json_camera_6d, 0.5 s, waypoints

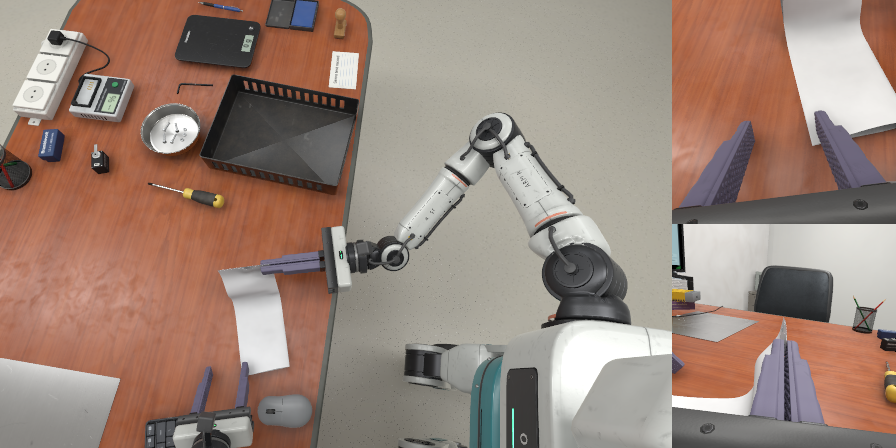R -140 88 842, -99 11 -5, -12 -91 40, 2. L -228 311 864, -9 -41 91, 99 -11 5, 64. Camera 1683, 1 -35 -94
{"right": {"position": [-0.140, 0.088, 0.842], "rotation": [0.004, -0.399, -0.917, -0.118, -0.911, 0.396], "gripper": 0.002}, "left": {"position": [-0.228, 0.311, 0.864], "rotation": [-0.083, -0.906, -0.416, 0.993, -0.112, 0.047], "gripper": 0.064}}

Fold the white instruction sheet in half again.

{"right": {"position": [-0.137, 0.110, 0.823], "rotation": [0.022, -0.235, -0.972, -0.147, -0.962, 0.229], "gripper": 0.000}, "left": {"position": [-0.229, 0.314, 0.873], "rotation": [-0.079, -0.907, -0.414, 0.993, -0.108, 0.047], "gripper": 0.064}}
